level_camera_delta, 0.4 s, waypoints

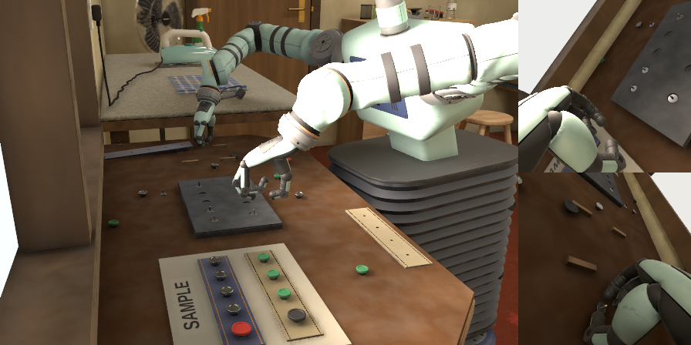R -142 396 1315, 0 100 0, -35 0 -94, 11, tips 14 23 90, 14 56 91, 5 36 62. L 6 322 760, 0 100 0, 100 0 0, 11, tips 15 -23 90, 15 -56 92, 5 -37 62. Base. Camera 406, 0 34 94, 100 0 0

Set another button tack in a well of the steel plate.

R500501500500500500493t501504500i501494500m500500500 L500500500500500500501t500500500i500501500m500500500 B500500500
